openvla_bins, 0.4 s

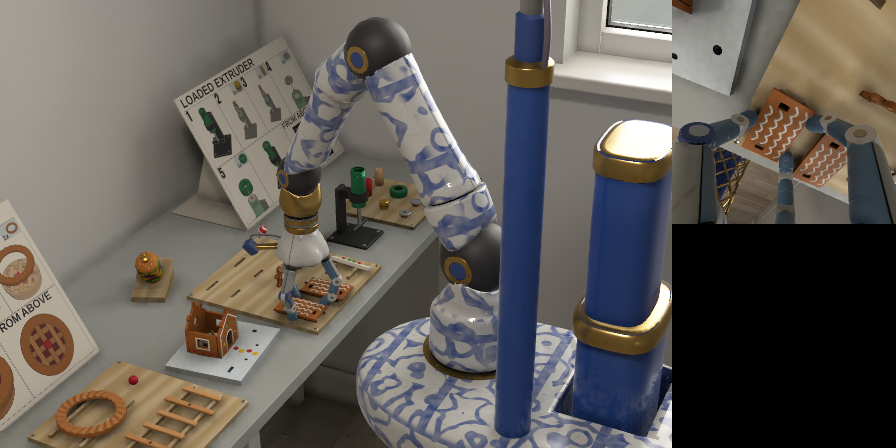R -57 140 1997, 2 90 44, 47 -40 79, 58, tips 0 -42 146, 28 20 145, -28 20 145. Base. Camera 1085, -4 -88 -48

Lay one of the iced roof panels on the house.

127 123 124 128 128 128 75 128 127 128 128 128 128 129 129 127 128 128 128
